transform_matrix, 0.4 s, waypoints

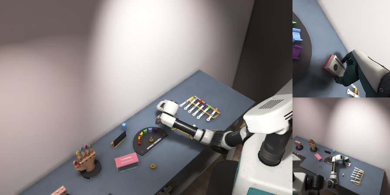R 511 -466 28, -19 -36 -91, 89 -46 -1, 29, tips 14 16 124, 15 74 125, 6 45 63, -10 42 56, -22 42 51. Base. Camera 175 569 1262, 29 -65 -71, -93 -38 -4
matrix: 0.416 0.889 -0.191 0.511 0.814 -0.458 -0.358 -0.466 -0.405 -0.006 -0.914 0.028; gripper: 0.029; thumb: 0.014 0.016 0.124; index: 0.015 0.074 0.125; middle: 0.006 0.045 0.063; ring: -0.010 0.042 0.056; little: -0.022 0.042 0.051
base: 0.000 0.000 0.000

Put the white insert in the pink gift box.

matrix: 0.495 0.839 -0.226 0.508 0.769 -0.544 -0.336 -0.463 -0.405 -0.008 -0.914 0.029; gripper: 0.013; thumb: 0.015 0.031 0.122; index: 0.017 0.060 0.122; ring: -0.011 0.043 0.056
